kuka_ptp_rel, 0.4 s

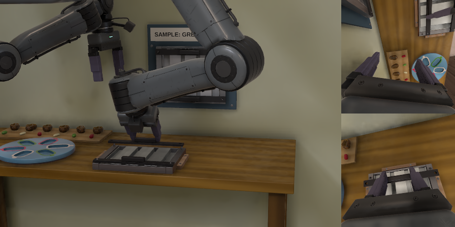R joints -9 39 -65 118 55 -49 -160, 323 -167 60, 67 0 -74, 0 -100 0, 58. L joints 20 -10 -33 94 21 -114 87, 463 -22 200, -1 -11 -99, -95 31 -3, 94. Torso joints 588. Camera -1105 -565 460, 95 22 -23, 22 -98 -2

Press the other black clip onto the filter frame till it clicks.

R: PTP_REL {A1 1.11, A2 0.00, A3 1.08, A4 -0.77, A5 -3.02, A6 -1.41, A7 2.22}
R: GRIP(50.3)
